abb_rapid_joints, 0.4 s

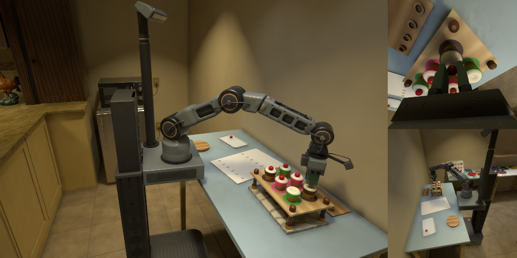R joints 39 53 58 0 70 -5, 527 -375 1036, 0 0 -100, -55 -83 0, 19. Torso joints 580. Base. Camera -61 -987 1522, 19 91 -37, 98 -20 1
MoveAbsJ [38.8,52.6,57.6,0.0,69.7,-5.4], vmax, fine, tool0;
g_MoveTo 19.4;
Set_torso [580.3];
Set_base [0.0,0.0,0.0];

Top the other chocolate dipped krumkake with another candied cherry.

MoveAbsJ [38.6,53.4,57.5,0.1,68.8,-5.3], vmax, fine, tool0;
g_MoveTo 16.7;
